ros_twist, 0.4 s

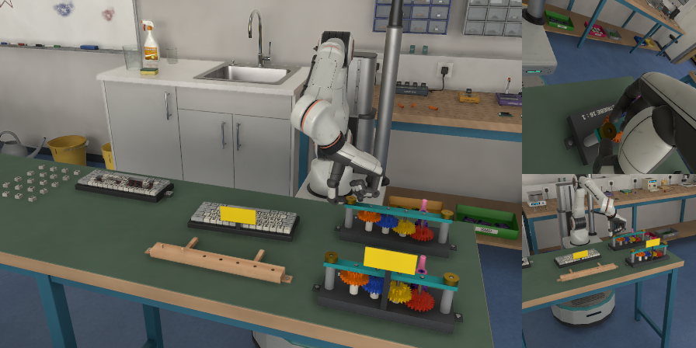R 481 129 944, 2 1 -100, -62 78 0, 17, tips 24 40 155, 24 94 157, 9 61 105, -14 57 94, -30 55 84. Base. Camera 1560 249 1513, -86 -30 -41, -32 95 0

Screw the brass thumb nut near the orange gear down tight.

twist: {linear: {x: -0.001, y: 0.001, z: 0.001}, angular: {x: 0.00, y: 0.00, z: 0.00}}
gripper: {position: 0.010}
thumb: {thumb_x: 0.003, thumb_y: 0.013, thumb_z: 0.000}
index: {index_x: 0.003, index_y: -0.014, index_z: 0.002}
middle: {middle_x: 0.000, middle_y: 0.000, middle_z: 0.000}
ring: {ring_x: 0.000, ring_y: 0.000, ring_z: 0.000}
little: {little_x: 0.000, little_y: 0.000, little_z: 0.000}
cmd_vel: {linear: {x: 0.000, y: 0.000}, angular: {z: 0.000}}
